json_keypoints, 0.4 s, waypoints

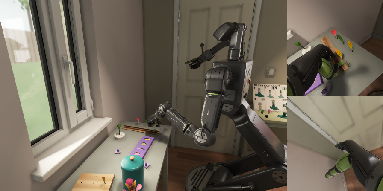R 434 -288 464, 93 14 -35, 5 -97 -25, 96, tips 15 -12 123, 21 106 124, 4 106 125, -13 107 122, -28 104 102. L 431 243 47, 5 -27 -96, -99 -17 -1, 9, tips 18 -30 107, 18 -64 108, 6 -43 75, -10 -40 67, -21 -39 59. Base. Camera -188 1086 577, 62 -73 -27, -77 -64 -2
{"right": {"points": [323.0, -304.3, 506.6, 431.5, -231.9, 479.2, 436.8, -344.0, 449.8], "thumb": [14.9, -12.0, 123.1], "index": [21.1, 105.6, 124.2], "middle": [3.9, 106.3, 125.3], "ring": [-12.5, 106.7, 121.6], "little": [-28.1, 104.4, 102.2]}, "left": {"points": [424.4, 275.3, 162.6, 416.5, 240.7, 47.1, 444.8, 245.4, 47.3], "thumb": [17.7, -30.1, 106.6], "index": [18.1, -64.4, 108.1], "middle": [6.4, -43.2, 74.5], "ring": [-9.9, -40.1, 66.5], "little": [-21.0, -39.3, 59.3]}, "base": [0.0, 0.0, 0.000]}

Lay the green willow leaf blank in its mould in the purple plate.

{"right": {"points": [323.1, -304.3, 506.6, 431.6, -232.0, 479.1, 436.9, -344.1, 449.7]}, "left": {"points": [425.2, 275.3, 121.9, 418.2, 239.7, 6.6, 446.7, 244.2, 7.1], "thumb": [17.7, -29.9, 106.7], "index": [18.0, -64.5, 108.1], "middle": [6.4, -43.2, 74.7], "ring": [-9.9, -40.1, 66.7], "little": [-21.2, -39.3, 59.3]}}
